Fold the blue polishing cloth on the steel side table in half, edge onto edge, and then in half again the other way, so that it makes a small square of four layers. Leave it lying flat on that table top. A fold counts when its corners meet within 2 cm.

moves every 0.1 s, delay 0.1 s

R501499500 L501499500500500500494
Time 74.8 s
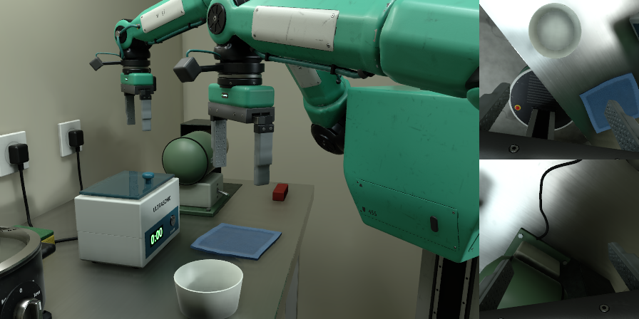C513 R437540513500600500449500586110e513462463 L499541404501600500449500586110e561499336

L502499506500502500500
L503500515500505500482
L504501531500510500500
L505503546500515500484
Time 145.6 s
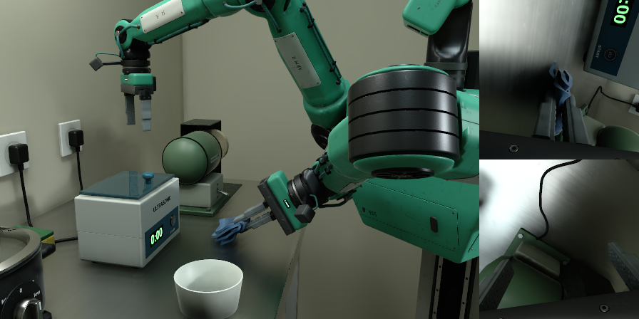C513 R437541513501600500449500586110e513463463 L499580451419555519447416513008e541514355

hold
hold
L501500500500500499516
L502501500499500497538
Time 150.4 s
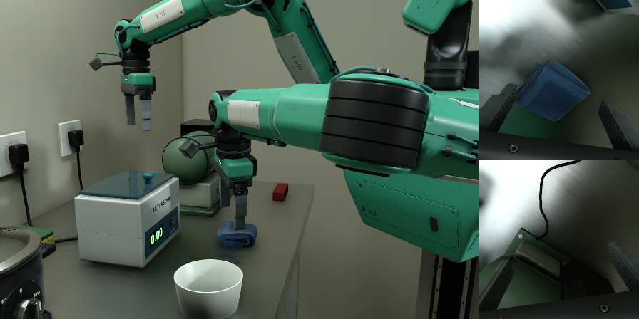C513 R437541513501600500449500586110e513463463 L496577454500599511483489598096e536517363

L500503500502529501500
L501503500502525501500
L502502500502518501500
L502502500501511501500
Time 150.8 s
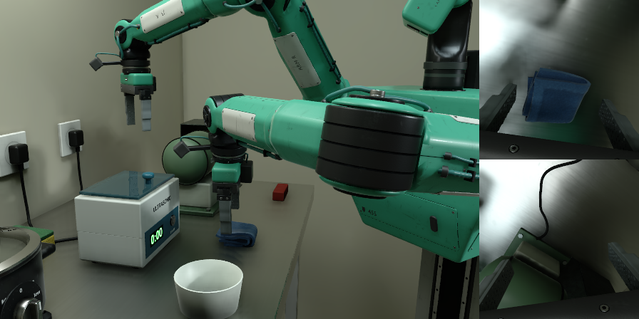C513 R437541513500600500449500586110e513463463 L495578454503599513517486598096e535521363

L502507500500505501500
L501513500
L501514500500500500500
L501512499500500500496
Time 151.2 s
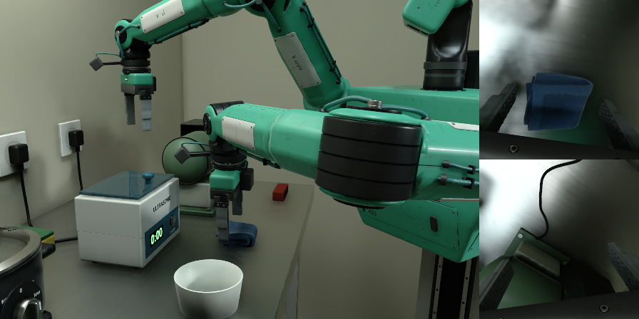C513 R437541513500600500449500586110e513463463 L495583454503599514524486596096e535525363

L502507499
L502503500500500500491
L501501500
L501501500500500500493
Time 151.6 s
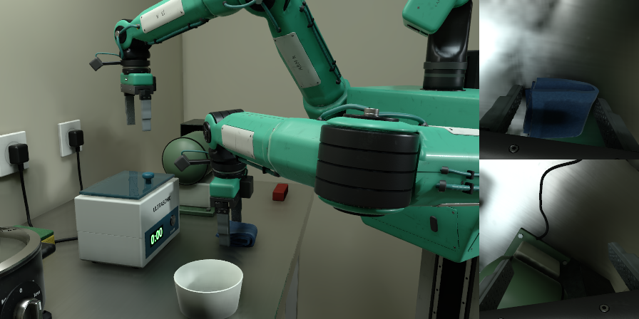C513 R437541513500600500449500586110e513463463 L496585454503599514524486596083e535526363

hold
L501500499500500500494
L501499498
L501499497500500500496
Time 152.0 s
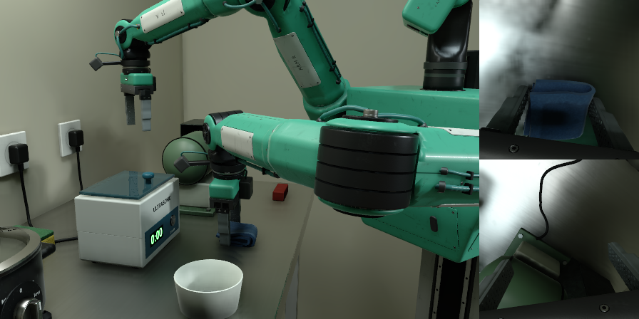C513 R437541513500600500449500586110e513463463 L495586454504599514524486596070e535526363

L501499497
L501500497
L501500498
hold
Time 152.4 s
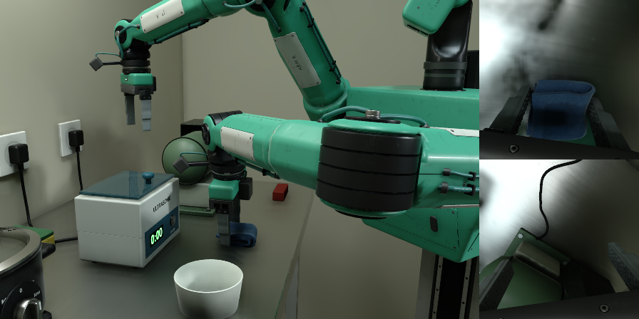C513 R437541513500600500449500586110e513463463 L495586453504599514524486596066e535526362

hold
L501497499504500500500
L500496498507500499496
L500497497507500499500
L501498498505500499497
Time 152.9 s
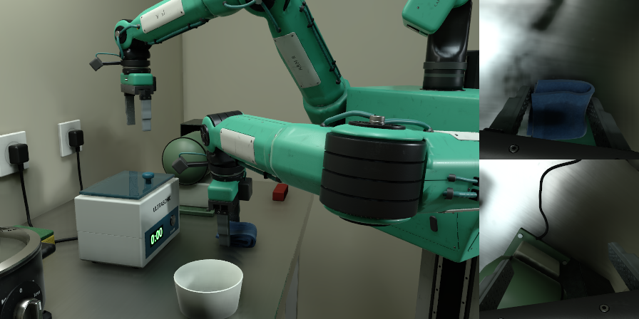C513 R437541513501600500449500586110e513463463 L495585452504598518524481595062e536528359

L501499498503500499500
hold
L501498499
L501498500500500501515e500495501
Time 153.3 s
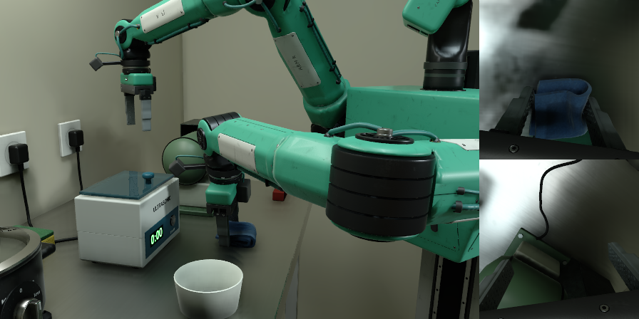C513 R437541513501600500449500586110e513463463 L495585452506597523523476594059e537530357

L502498501498500501500e499494503
L502498502496500501519e497494507
L502496503496500501500
L502494502495500501504
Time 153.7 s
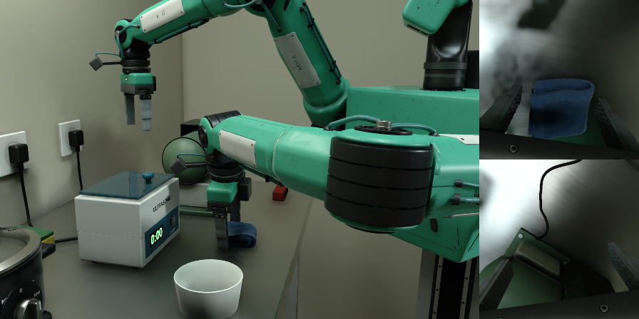C513 R437540513500600500449500586110e513462463 L495584452505598520524480595090e536527359

L502488501494500502500
L502482502494500502500
L502478502493500502500
L502478500492500502500
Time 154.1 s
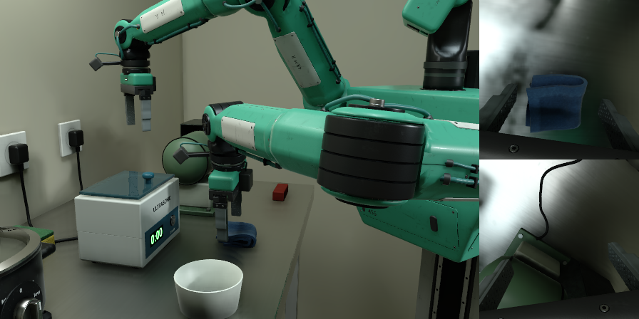C513 R437541513501600500449500586110e513462463 L495580453503599513524487596094e535522362

L502486500494500502500
L501494500
hold
hold
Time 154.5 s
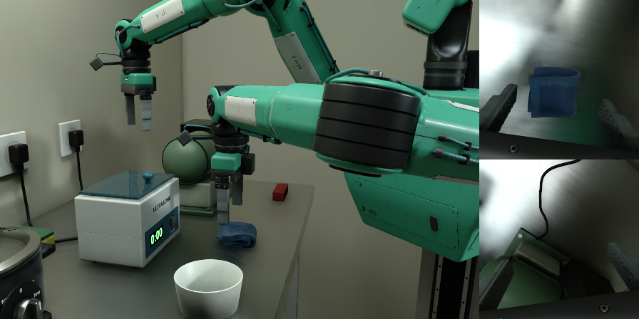C513 R437541513500600500449500586110e513462463 L495574453500600505524495597094e535516366

L503485498500500500507
L507469496499500500516
L516456488497500500500
L526453482497500500500
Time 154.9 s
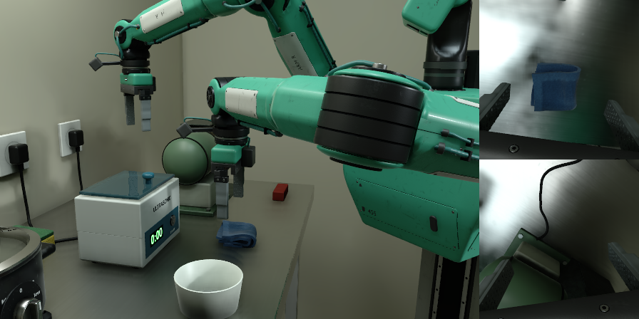C513 R437541513501600500449500586110e513462463 L496568453501600504524496597110e536513366

L527463481498500500500
L521479485498500500500e512485486
L511491492
L504497498
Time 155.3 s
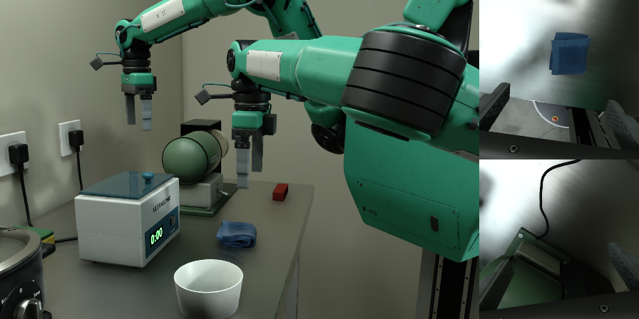C513 R437540513500600500449500586110e513462463 L505554445500600501524499597110e542504360

hold
hold
hold
hold
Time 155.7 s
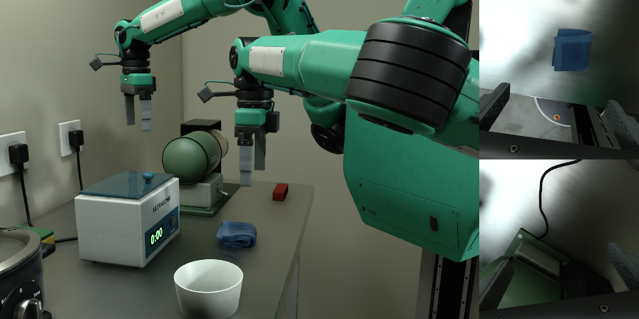C513 R437541513501600500449500586110e513462463 L506553445501600500524500597110e542503359

hold
hold
hold
hold
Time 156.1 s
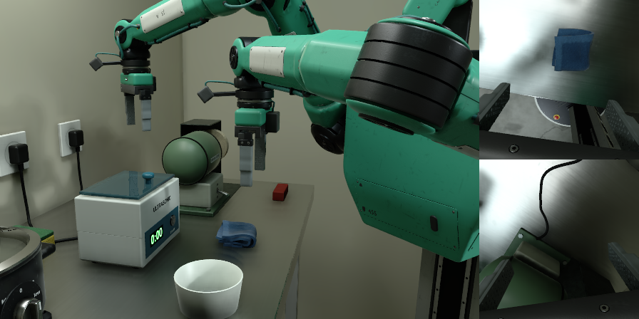C513 R437541513500600500449500586110e513462463 L506553445501600500524500597110e542503359

hold
hold
hold
hold
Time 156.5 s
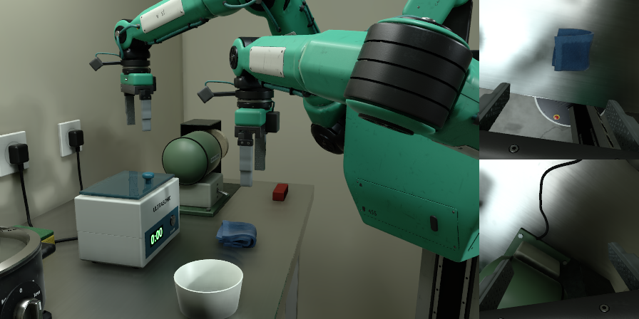C513 R437541513500600500449500586110e513462463 L506553445501600500524500597110e542503359

done
